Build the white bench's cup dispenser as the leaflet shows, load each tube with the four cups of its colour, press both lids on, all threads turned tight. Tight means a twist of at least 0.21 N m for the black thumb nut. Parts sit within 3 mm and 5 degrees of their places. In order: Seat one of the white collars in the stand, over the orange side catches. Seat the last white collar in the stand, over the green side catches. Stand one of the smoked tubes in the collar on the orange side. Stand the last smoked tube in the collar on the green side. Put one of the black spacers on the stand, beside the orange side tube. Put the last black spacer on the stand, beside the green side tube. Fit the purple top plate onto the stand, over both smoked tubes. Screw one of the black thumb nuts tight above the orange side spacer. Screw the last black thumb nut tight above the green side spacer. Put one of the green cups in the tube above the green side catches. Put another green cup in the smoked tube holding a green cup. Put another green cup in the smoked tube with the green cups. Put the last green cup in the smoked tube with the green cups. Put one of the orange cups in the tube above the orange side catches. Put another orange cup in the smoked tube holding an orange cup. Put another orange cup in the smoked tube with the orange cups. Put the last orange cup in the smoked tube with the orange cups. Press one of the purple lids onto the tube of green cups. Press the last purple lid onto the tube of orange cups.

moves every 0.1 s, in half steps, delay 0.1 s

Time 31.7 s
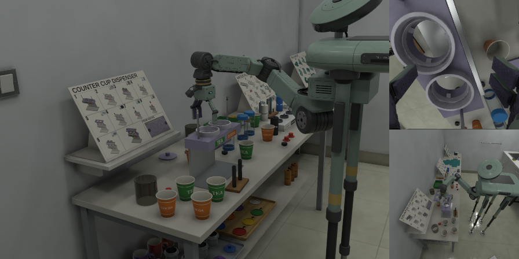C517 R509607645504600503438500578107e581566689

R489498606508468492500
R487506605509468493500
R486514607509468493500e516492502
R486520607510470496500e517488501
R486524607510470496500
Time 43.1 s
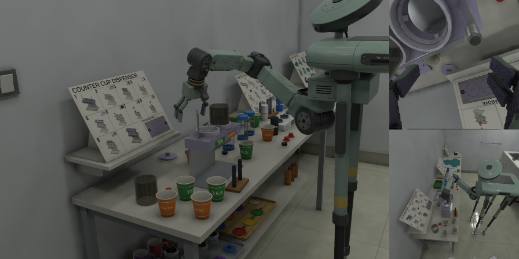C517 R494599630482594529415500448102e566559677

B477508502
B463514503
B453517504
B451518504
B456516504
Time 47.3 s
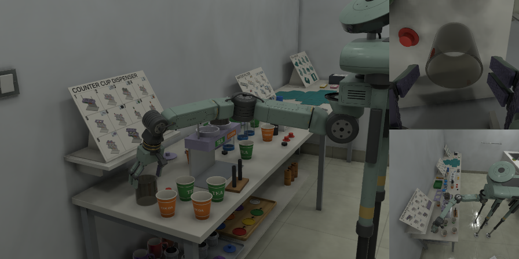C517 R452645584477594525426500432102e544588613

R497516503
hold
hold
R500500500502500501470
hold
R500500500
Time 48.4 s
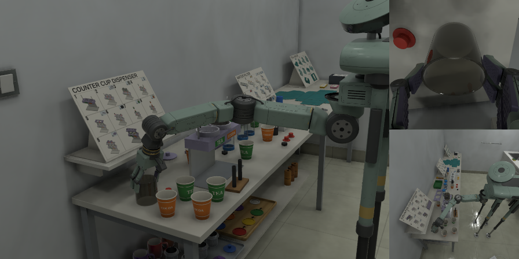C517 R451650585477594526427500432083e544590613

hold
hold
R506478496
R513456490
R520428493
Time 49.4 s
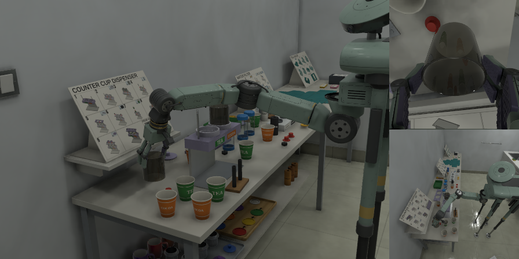C517 R459626593477594526425500434083e550578621

R536420575501512498500
R536418575501514498500
R539418574500514500500
R539420573500516500500e535468530
R546422571501518498500
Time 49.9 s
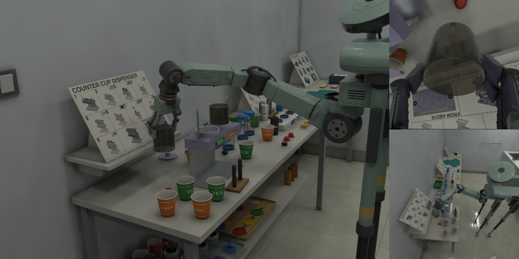C517 R469605612480594528418500443083e560567632

R555430566501520498500
R571438558503524499500
R586448549502528501500
R600468530500532500500
R609486515499534497500
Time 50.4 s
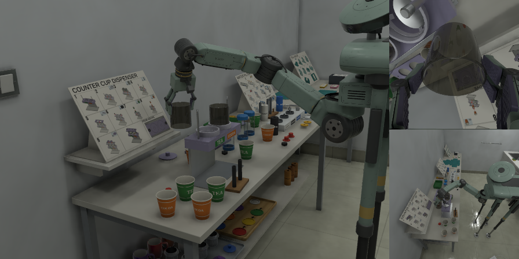C517 R487589628486594532408499462083e573558642

R608498506499534497500
R597504501499530497500
R565516499499520497500
R533526499499512497500
R510520498
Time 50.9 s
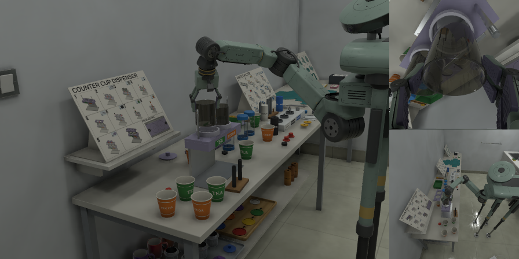C517 R510590629494594534401500485083e589553652

R503508499
hold
hold
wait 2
R500502500
R500506500
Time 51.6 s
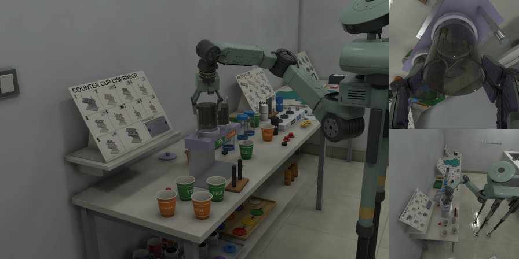C517 R510592629496594534401500486083e589554652

R500510500
R500512500
R500512500
R501512498
R501512498
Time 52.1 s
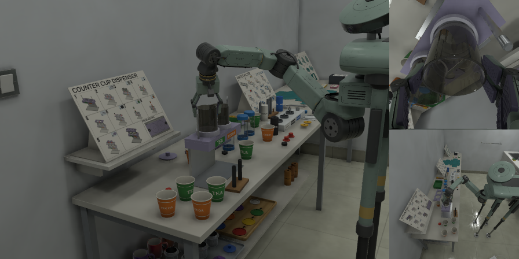C517 R510595629496594534401500486083e589555653

R500512500
R500510500
R500510500
R500510500
R500510500
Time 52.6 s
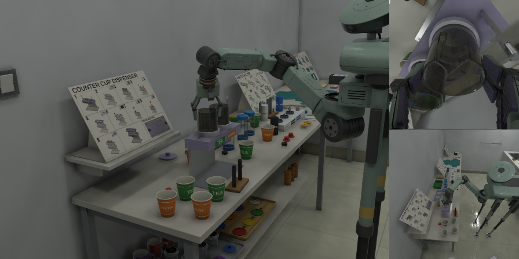C517 R510598629496594534401500486083e589556654

hold
hold
hold
R500502500500500500513
hold
hold
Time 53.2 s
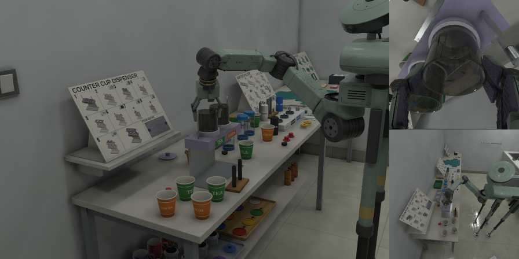C517 R510599629496594534401500486084e589557654

hold
hold
hold
R500480500
R503458499
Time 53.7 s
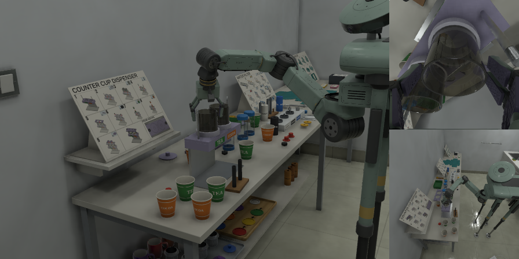C517 R510599629496594534401500486096e589557654

R510438491492502499500
R518430483482504497500
R530432474473506497500
R543444468470508499460
R565476468479506498460
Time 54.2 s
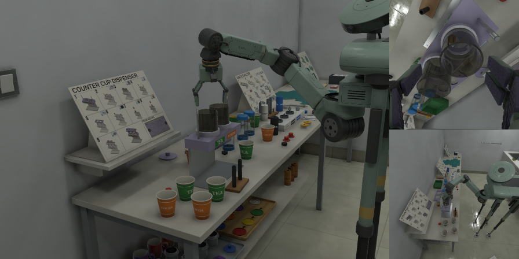C517 R515582624498598520401500490096e591553652

R584510470493502497460
R591540475505500498460
R582556480511498500460
R573574487509498499461
R558586491
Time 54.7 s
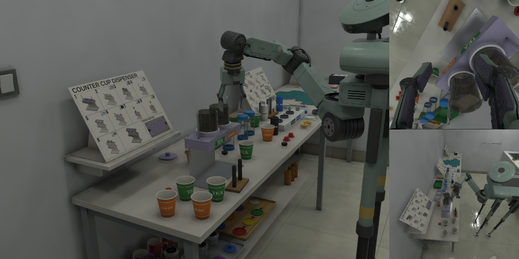C517 R536589617497598520401499490064e604553659

R541598495496500498500
R525602497490502498500
R510606502482504497500
R498604504477506497500
R494598504479506498500
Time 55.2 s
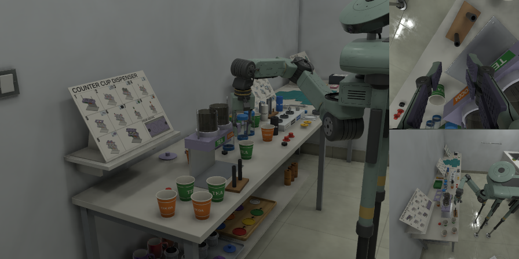C517 R543615617499599512400500492038e611565668

R492590503481504499500
R495564502487502501500
R499544502493502501500
R500522500
hold
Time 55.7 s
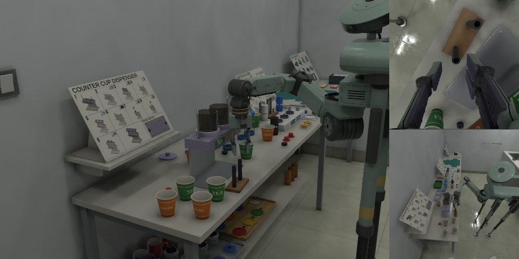C517 R542633618500600500400500495038e613580674

hold
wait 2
R497518501
R496536500
R498552499
R500560500
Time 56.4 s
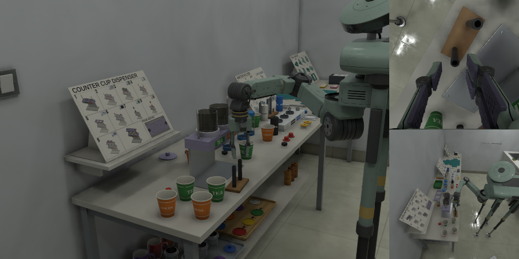C517 R542636618500600500400500495038e612582674

R500564500
R500560500
R500546500
R500530500
R500516500
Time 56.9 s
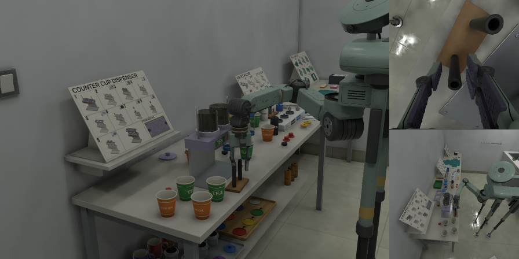C517 R542652618500600500400500495038e611589675

hold
hold
R500500500500500500462
R500500500
hold
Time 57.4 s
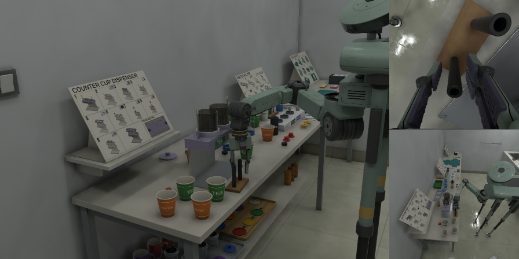C517 R542654618500600500400500495037e611590676

hold
hold
hold
hold
hold
